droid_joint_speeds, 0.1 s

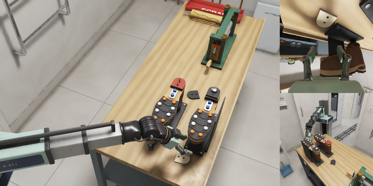R joints -21 88 104 104 -3 -44 5, 825 284 107, 66 21 -72, -30 95 0, 64. Torso joints 623. Base. Camera 740 -410 1210, -10 65 -75, 99 13 -1

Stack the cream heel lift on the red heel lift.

[-0.01, -0.22, 0.031, 0.031, -0.32, 0.31, 0.38, 0.33, 0.000, 0.000, 0.000, 0.00]
